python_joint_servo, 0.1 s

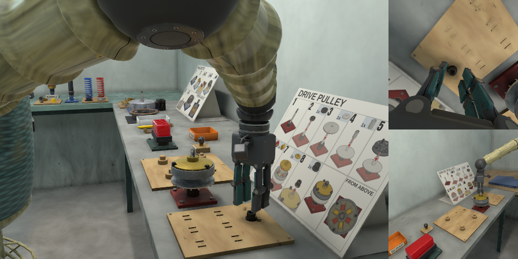R joints 135 67 35 122 -83 -71 -148, 588 -393 858, -1 -1 -100, -24 97 0, 36. Torso joints 561. Camera 122 -948 1186, 49 84 -23, 87 -50 0
arm.servo_j([2.354, 1.175, 0.603, 2.137, -1.449, -1.247, -2.577])
arm.gripper.move(0.036)
torso.move(0.561)

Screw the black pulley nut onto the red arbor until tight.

arm.servo_j([2.339, 1.171, 0.596, 2.134, -1.461, -1.230, -2.574])
